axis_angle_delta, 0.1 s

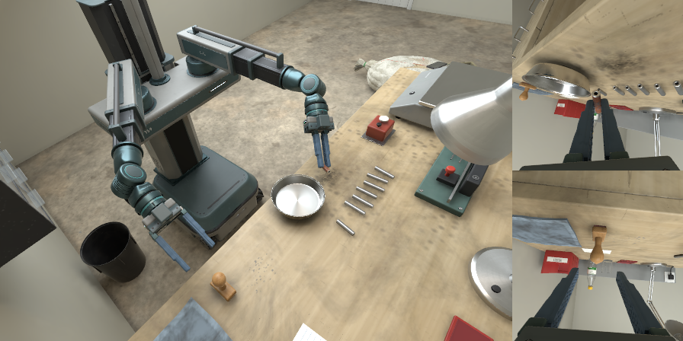R 711 -419 883, 91 0 -41, 0 100 0, 62. L 769 7 854, 60 -60 -53, 57 78 -24, 11. Camera 1038 -507 1459, -50 46 -74, 74 66 -9

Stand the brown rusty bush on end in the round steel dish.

right position: 0.9 0.0 0.0; rotation: -0.10 0.93 0.35 0.1
left position: 0.4 -1.7 0.7; rotation: -0.50 0.24 -0.83 9.0; gripper: 0.0
